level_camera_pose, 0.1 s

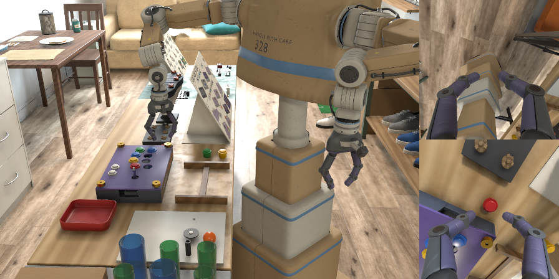R -188 676 1478, 0 100 0, 92 0 40, 46, tips 0 -31 146, 0 31 146. L 323 587 974, 0 100 0, -95 0 -30, 32, tips 0 24 146, 0 -24 147. Base. Camera 749, -1 43 90, 100 2 0
R453669620500600500592500540046t500500500i500500500 L581647493500600500405500470032t500500500i500500500 B500500500

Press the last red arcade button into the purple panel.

R453669619500600500592500540046
